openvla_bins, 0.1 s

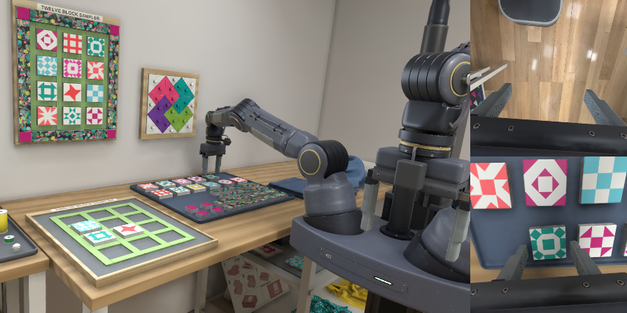R -103 62 1582, -9 98 20, -67 8 -73, 64. L 248 114 532, -9 98 20, 70 20 -69, 110. Base. Camera 421, 9 -98 -19

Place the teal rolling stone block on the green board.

128 132 129 128 128 128 148 128 128 128 128 128 128 255 128 128 128
